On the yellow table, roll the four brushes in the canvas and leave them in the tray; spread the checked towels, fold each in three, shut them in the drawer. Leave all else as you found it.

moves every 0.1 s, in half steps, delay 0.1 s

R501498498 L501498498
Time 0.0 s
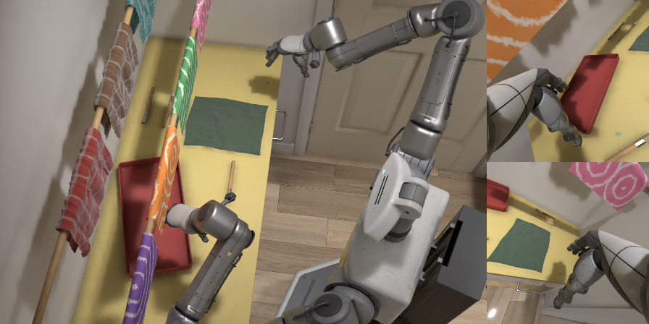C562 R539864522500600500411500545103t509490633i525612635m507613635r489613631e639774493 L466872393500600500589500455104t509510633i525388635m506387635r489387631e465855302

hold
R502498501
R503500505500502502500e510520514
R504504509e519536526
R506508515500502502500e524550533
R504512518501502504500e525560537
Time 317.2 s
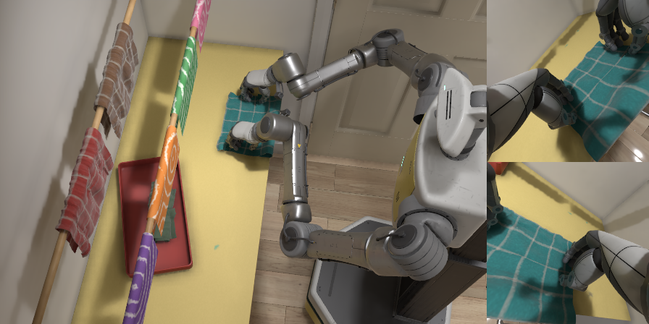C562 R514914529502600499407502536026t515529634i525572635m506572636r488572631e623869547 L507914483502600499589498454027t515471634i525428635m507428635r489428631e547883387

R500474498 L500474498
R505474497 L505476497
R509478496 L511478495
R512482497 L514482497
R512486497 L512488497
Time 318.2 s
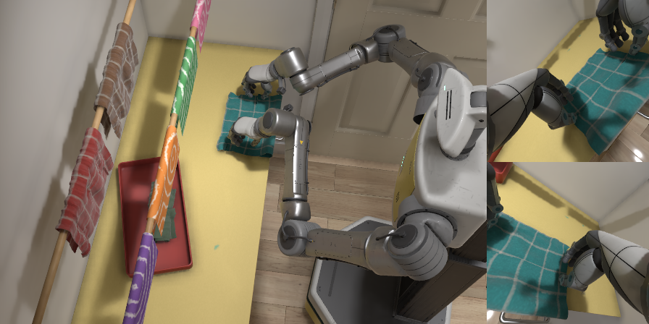C562 R516908528502600500407502536026t515529634i525572635m506572636r488572631e623866549 L508908483501600499589498454027t515471634i525428635m507428635r489428631e546882388

R507494496503502505500t499497500i500504500m500504500r500504500 L507496496503500505500t499503500i500496500m500496500r500496500
R513492495505502511500 L513492495507502511500
R520490491509504519500 L520490491510504518500
R524490490509506522500 L526488488513504521500
R528492489510506526500 L530492487514504523500
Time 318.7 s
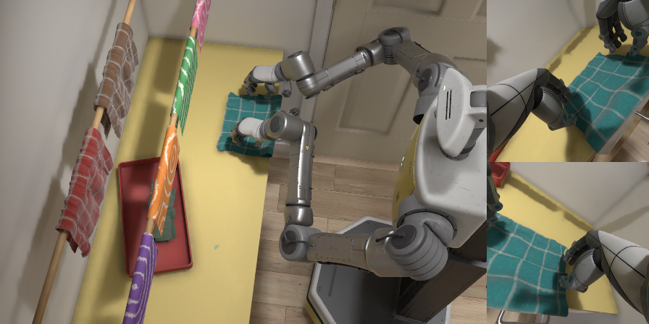C562 R519906528492600504408491538033t515526634i525576635m506576636r488576631e628868548 L511906482492600504588509453033t515474634i525425635m507424635r489424631e547884385

R528494489512506526500e553526481 L530494489514504523500
R528496489512504526500e552528477 L531496491514504525500
R529498491512504526500e555532472 L530498489514504525500
R531502491512506526500e556538466 L530502489514504523500
R531502491512506526500 L533502490514506523500
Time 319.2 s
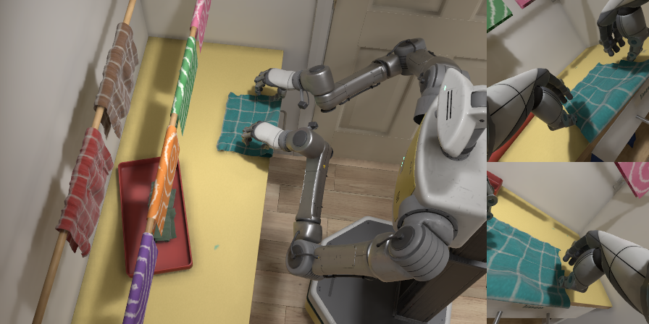C562 R525905527470594515415467540033t515526634i525576635m506576636r488576631e642876543 L517905480471594517581534453034t515474634i525424635m507424635r489424631e551890376

R533504492512506526500 L535504490514504523500
R535508492512506526500 L536508489516504523500e517516467
R537512491514506525500 L540512488516504523500e517514467
R539516491514506525500 L540518488516506523500
R539520491514504525500 L539520491516504523500
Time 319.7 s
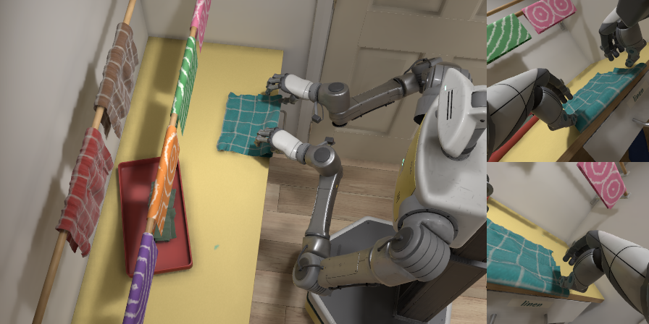C562 R532906526451583527427444539033t515526634i525576635m506576636r488576631e657885531 L526907479453583530570556456034t515474634i525424635m507424635r489424631e556895367

R535522492514504525500 L537522491516504523500
R529522493514506525500e544528436 L531524493516504523500
R521524495514506523500 L521526493516506523500
R509526496510504518500 L509524496510504516500
R499528496 L499526496506502509500
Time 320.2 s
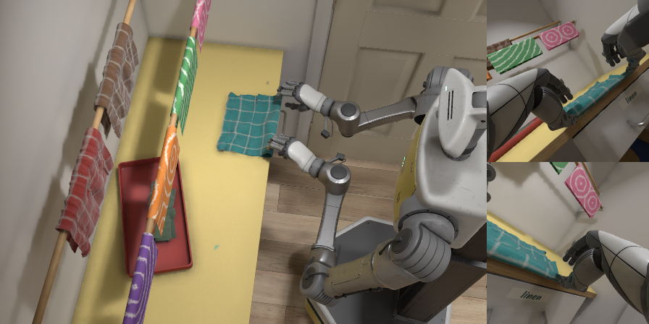C562 R539911525437567539443425534033t515526634i525576635m506576636r488576631e671892515 L533912478439566543554575462034t515474634i525424635m507424635r489424631e561899361

R491530498501500504500 L492528500
R488530501 L485530499e490494502
R486528501 L485526499
R487524499 L487524499
R491520498 L492518500
